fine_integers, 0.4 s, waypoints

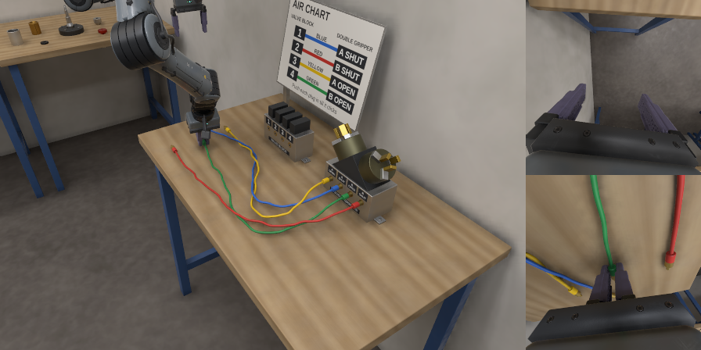R 164 -201 22, 1 34 -94, -100 4 0, 13. L 258 191 252, 0 0 -100, -100 -1 0, 94. Base. Camera -106 -1330 747, 31 73 -61, 92 -40 -1
16448,-20125,2247,-19853,20740,3499,1275,25810,19071,25185,-22362,22064,-36,9400,0,0,0

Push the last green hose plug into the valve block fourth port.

19104,-23128,8457,-16271,23349,2948,0,25824,19039,25163,-22364,22064,-40,9400,3,-2,1
